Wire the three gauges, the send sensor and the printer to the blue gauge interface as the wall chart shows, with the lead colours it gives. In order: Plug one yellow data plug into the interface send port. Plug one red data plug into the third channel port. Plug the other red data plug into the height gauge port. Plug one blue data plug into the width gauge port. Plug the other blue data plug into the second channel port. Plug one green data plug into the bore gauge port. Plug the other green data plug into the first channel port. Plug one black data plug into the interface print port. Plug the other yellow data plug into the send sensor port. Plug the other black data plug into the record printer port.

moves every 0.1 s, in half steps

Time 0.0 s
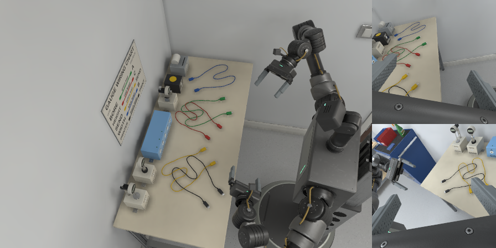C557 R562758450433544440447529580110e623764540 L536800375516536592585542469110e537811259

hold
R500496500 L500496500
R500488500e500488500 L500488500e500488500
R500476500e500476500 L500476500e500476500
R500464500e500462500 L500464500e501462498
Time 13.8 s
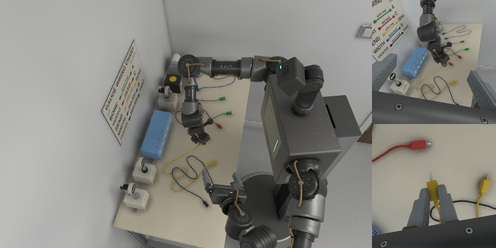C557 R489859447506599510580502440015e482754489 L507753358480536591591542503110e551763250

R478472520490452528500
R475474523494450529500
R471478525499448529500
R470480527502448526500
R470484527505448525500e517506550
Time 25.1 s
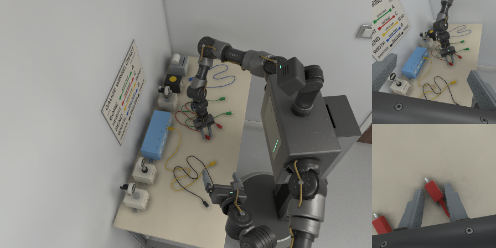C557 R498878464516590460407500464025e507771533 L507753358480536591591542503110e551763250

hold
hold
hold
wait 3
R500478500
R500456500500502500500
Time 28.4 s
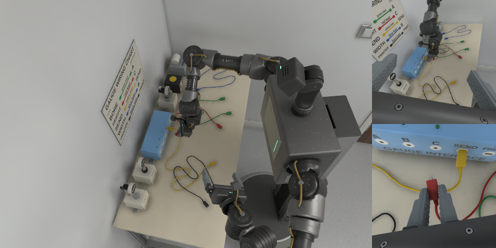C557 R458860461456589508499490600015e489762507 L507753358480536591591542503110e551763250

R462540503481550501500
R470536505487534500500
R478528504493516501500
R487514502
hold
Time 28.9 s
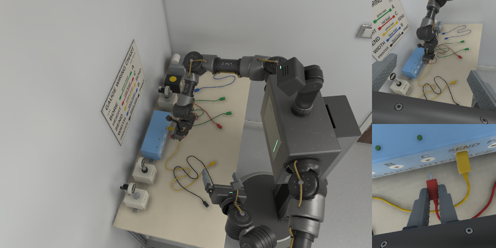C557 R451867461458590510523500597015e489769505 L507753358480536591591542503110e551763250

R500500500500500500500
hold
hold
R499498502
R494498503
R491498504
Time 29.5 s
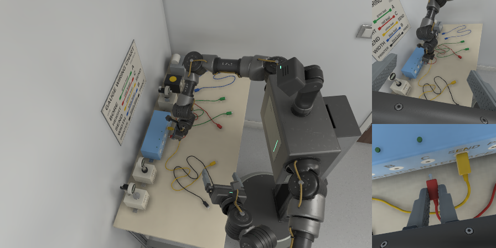C557 R450867461458590510523500597015e489769505 L507753358480536591591542503110e551763250

R488500505
R487500504
R487500504
R487498502
R489498503
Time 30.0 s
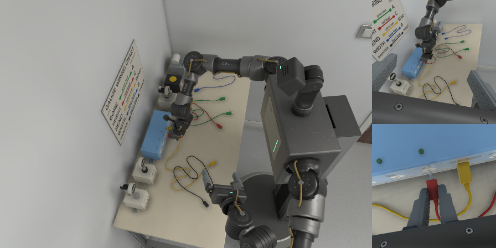C557 R447867462458590510523500597015e489769505 L507753358480536591591542503110e551763250

R489498503
R489500503
R487500504
R486500506
R484500505
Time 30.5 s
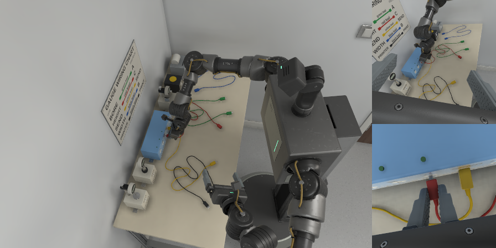C557 R445867463458590510523500597015e489768505 L507753357480536591590543503110e551763250

R481502506
R478502507
R476502508
R473502508
R475502509
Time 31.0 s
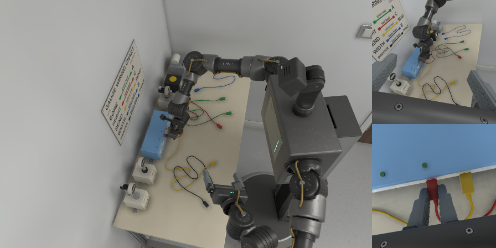C557 R444867463459591510523500597015e489768505 L508753357480536591590543503110e551763250

R469502511
R496502503501502503500
hold
R496502503501500503500
hold
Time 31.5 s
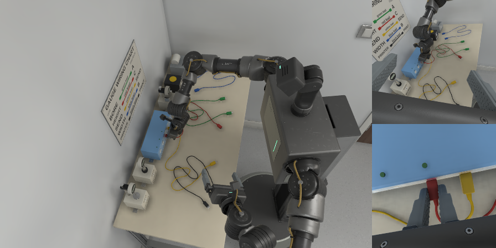C557 R443867463459591510524500597015e489768505 L506753358480536591591542503110e551763250

hold
hold
R499500502501502503500
R502500501
R504500502
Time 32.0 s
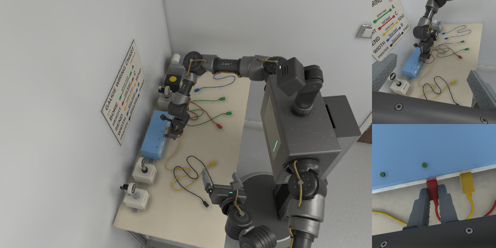C557 R443867463458590510524500597015e489768505 L506753358480536591591542503110e551763250

hold
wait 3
R504500502500500500515
hold
hold
hold
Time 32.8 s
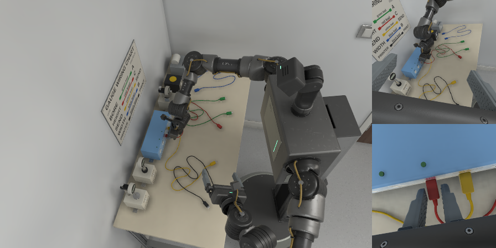C557 R444867463458590510524500597030e489769505 L507753358480536591591542503110e551763250

hold
hold
R504490497
R513470496
R525448495502492496500
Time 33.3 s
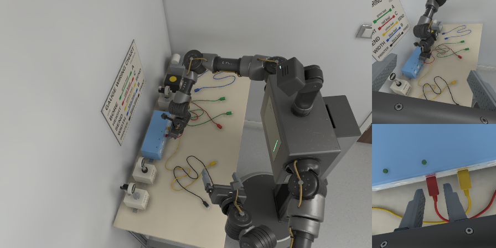C557 R445865463458590510524500597030e489767506 L507753358480536591591542503110e551763250

R535436494504480493500
R544440498504464488500
R555454506506452485500
R565470514505444482500
R571482519503440481500e532470560
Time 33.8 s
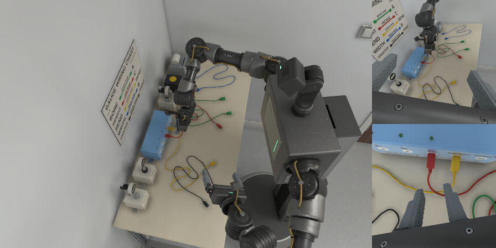C557 R458852464466594500488495599030e492757515 L507753357480536591591542503110e551764250

R573490520502440483500
R573496520498440486500
R571496519498440487500
R569498523497442489500
R569498523494444490500
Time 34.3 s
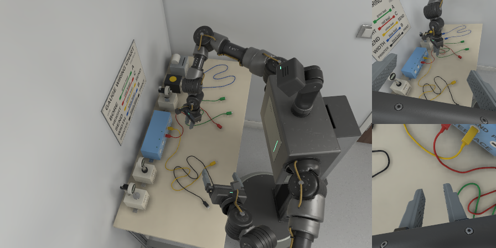C557 R475851469480597486441499581030e502754530 L507753358480536591591542503110e551764250

R570500521493444492500
R567500519490444493500e551500549
R567500519489444494500e552500548
R564500520488446496500e553502546
R567504519488446498500e552502543
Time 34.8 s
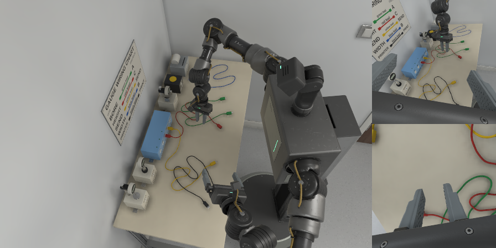C557 R492851474494596472411508546030e515754543 L507753358480536591590542503110e551763250

R564506520487448500500
R562506519486448502500
R562508519486450502500
R563510517483450502500
R560512518482450504500
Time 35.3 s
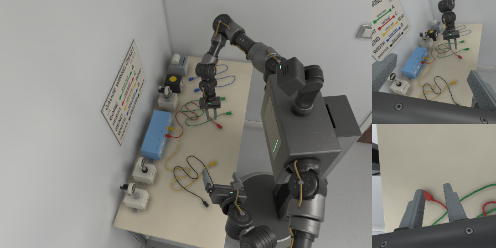C557 R507853479507592461400509503030e527756551 L507753358480536591591542503110e551763250

R560514518481452506500
R554522517482454509500
R543532513482454509500
R528538508485462508500
R512538504491478504500
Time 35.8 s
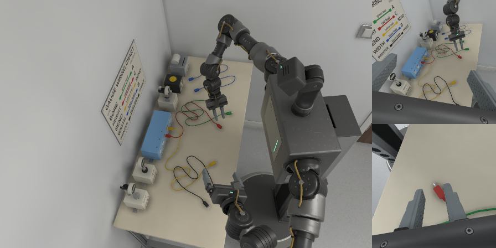C557 R517860482517586452406500467030e534760555 L507753358480536591590542503110e551763250

R504528502495492502500
R500514500
R500504500500500500500
R500500500
hold
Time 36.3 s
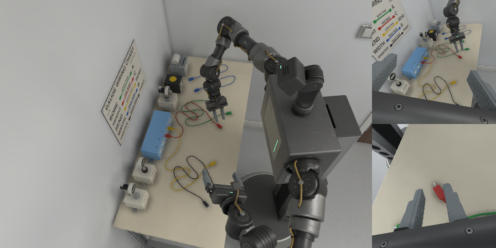C557 R518862482518586452406500465030e533762554 L507753358480536591590542503110e551763250

R500502500500500500507
R496520500
R493540501e478516486
R493554501500502500500e474524482
R496556503
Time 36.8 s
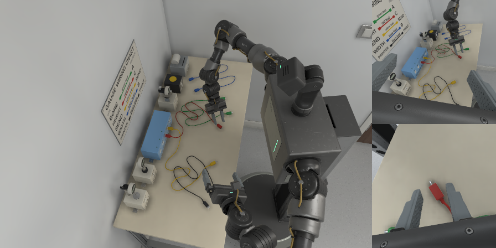C557 R517869482518586452406500465037e530765552 L507753358480536591590542503110e551763250

R499548502
R500538500
R500524500
R500514500
R500506500
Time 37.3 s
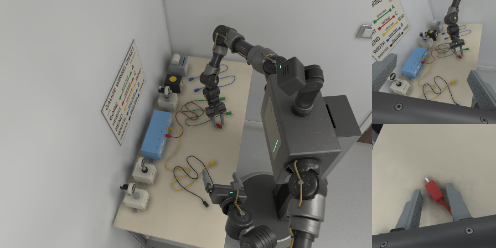C557 R516877482518586451406500466037e527770550 L507753358480536591590542503110e551763250

hold
hold
R500500500502500501463
hold
R500500500500500500500
hold
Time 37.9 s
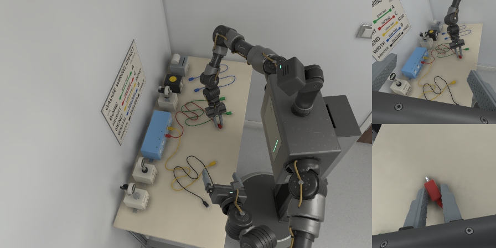C557 R516878482517586452406500466022e527770549 L507753358480536591591542503110e551763250

hold
hold
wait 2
R500476500
R501452498
R497428494503510499500
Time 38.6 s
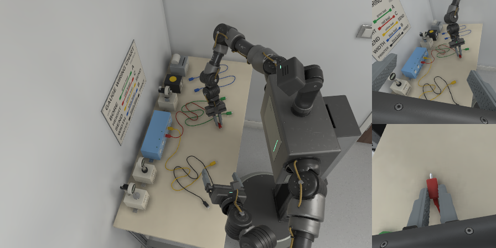C557 R516874482517586452406500466015e529768551 L507753358480536591591542503110e551763250

R491420486505520496500
R474426464505530494500
R458444442505536494500
R448462427505540494500e448490470
R445470424505540494500
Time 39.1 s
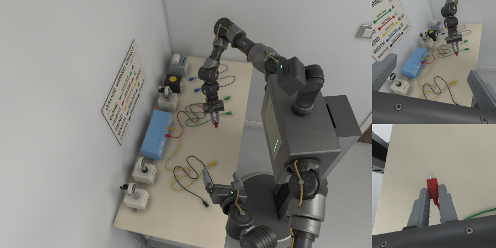C557 R509858473509588453401505491015e527762551 L507753358480536591590542503110e551763250

R444474421504542493500
R442478420503542495500
R441482419502544496500
R440484417502544496500
R439484414500546496500
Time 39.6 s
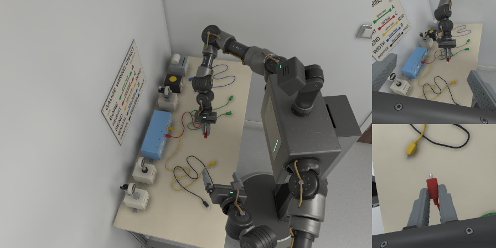C557 R495853453496589454404509526015e511762539 L507753358480536591590542503110e551763250

R437488413500546496500e430502427
R434490411497548496500e431500416
R433492408496548498500e435506412
R430494405494550499500e442512404
R429498402492552498500
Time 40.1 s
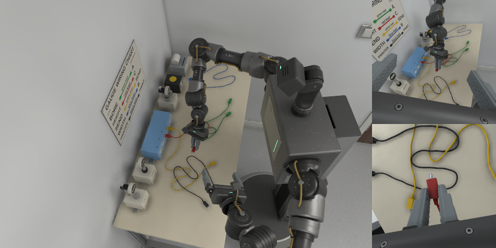C557 R479851431481588457422513561015e495764518 L507753358480536591591542503110e551764250

R427500398492554498500
R427502398490554497500
R425504397488554498500
R424508399487552500500
R426512400484552501500
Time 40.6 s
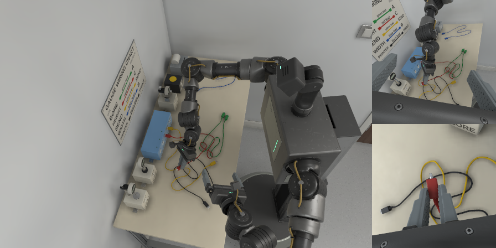C557 R461852406464585461457522588015e485769492 L507753357480536591591542503110e551763250

R426516400484552501500
R428522401481550501500e498538388
R428524401479550501500e506540386
R428526404478548502500e516548391
R430530409477548501500
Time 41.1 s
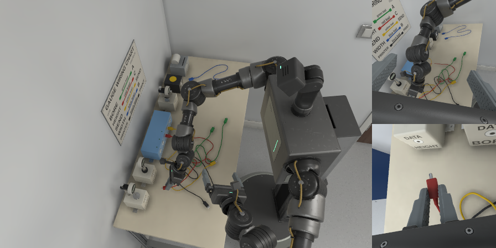C557 R443857381449579466496537593015e485779464 L507753357480536591591542503110e551763250

R431538425477544501500
R432542444478540502500
R447540472486526502500
R466532491492514503500
R482518504
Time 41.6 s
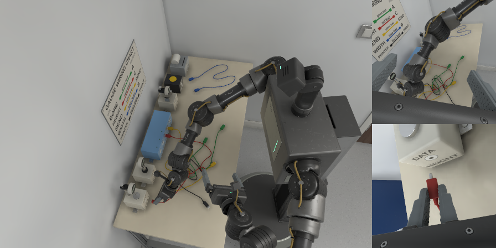C557 R430865369441575470520550584015e492789445 L507753357480536591591542503110e551763250

hold
hold
hold
hold
R497500501
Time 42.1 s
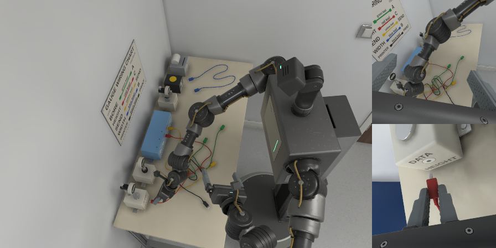C557 R429867369440574470521550584015e493790445 L507753358480536591590542503110e551763250

R494500503
R490500506
R489500508
R488500505
R488500505
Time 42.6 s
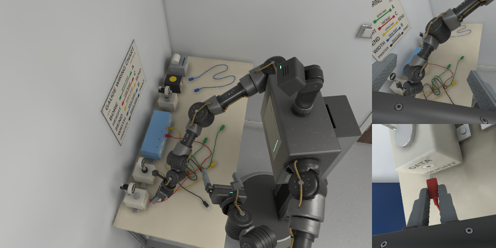C557 R426867370440574470521550584015e493790445 L507753358480536591591542503110e551763250

R489500503
R488500505
R487500504
R487498504
R487498502
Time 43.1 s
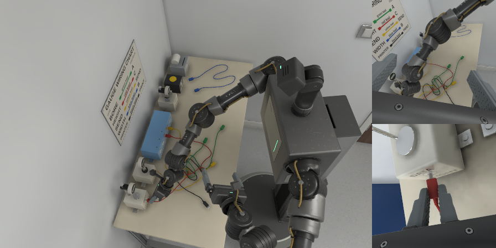C557 R424867371440574470520550584015e493789444 L507753358480536591590542503110e551763250

R486500506
R483500507
R480500508
R477500509
R473500508
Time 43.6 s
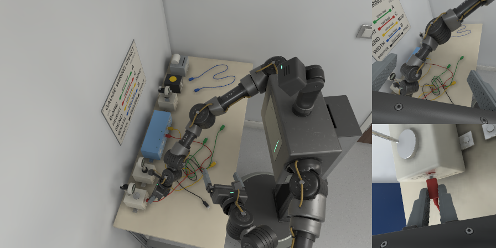C557 R423867371441575470520550584015e493789442 L507753358480536591590543503110e551763250

R470500509501502503500
R473500508
R496502503499502502500
R496502503501502503500
hold
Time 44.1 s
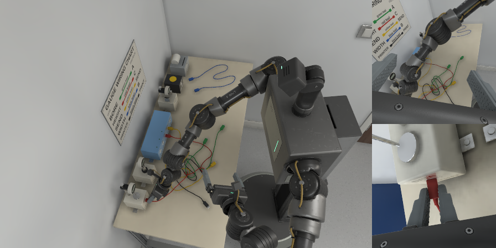C557 R421867371441575470521550584015e493789442 L507753357480536591590542503110e551763250

hold
hold
hold
R500500504501502503500
R503500504
